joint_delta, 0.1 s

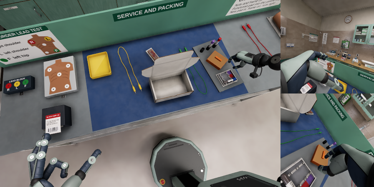R joints 133 29 -1 91 -10 -8 -40, 598 -313 105, 6 5 -100, 96 29 7, 16, tips 13 19 104, 13 59 105, 6 37 63, -8 34 55. L joints 170 -15 -95 128 -84 2 40, 362 402 497, 83 -36 -42, -50 -82 -29, 81, tips 13 11 103, 20 -89 104, 5 -89 105, -8 -33 56. Torso joints 742. Base. Camera 350 261 779, 29 -5 -95, -24 -97 -2

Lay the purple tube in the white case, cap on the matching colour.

R458384514452553570474501t500500500i500500500m500500500r500500499 L501500500500500499500500t500500500i500500500m500500500r500500500 B500500500
